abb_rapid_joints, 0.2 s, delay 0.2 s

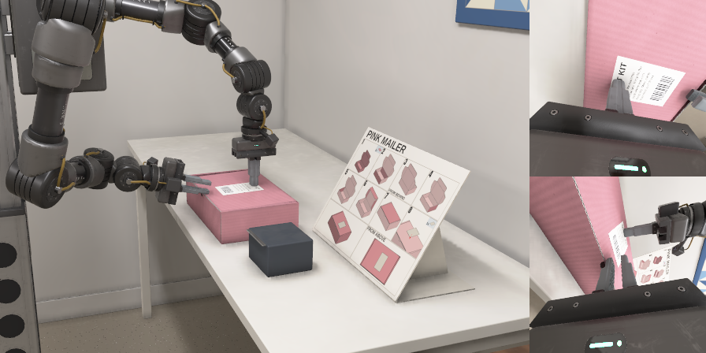R joints -18 -7 -52 94 52 0 -99, 387 -7 880, 96 0 -26, 26 0 96, 13. L joints 83 -8 -126 66 -55 7 -99, 527 8 877, 0 1 -100, -100 -3 0, 0. Torso joints 870. Base. Camera -33 -1623 1412, 33 90 -29, 94 -34 1
T_ROB_R: MoveAbsJ [-17.7,-6.6,-52.2,93.7,52.0,0.2,-99.4], vmax, fine, tool0;
T_ROB_R: g_MoveTo 13.1;
T_ROB_L: MoveAbsJ [82.9,-8.2,-126.2,65.9,-55.1,6.9,-99.4], vmax, fine, tool0;
T_ROB_L: g_MoveTo 0.0;
Set_torso [869.9];
Set_base [0.0,0.0,0.0];

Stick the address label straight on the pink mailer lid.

T_ROB_R: MoveAbsJ [-17.8,-6.6,-52.2,93.8,51.9,-0.5,-99.5], vmax, fine, tool0;
T_ROB_R: g_MoveTo 14.2;
T_ROB_L: MoveAbsJ [82.0,-11.6,-126.4,61.6,-55.4,8.6,-99.8], vmax, fine, tool0;
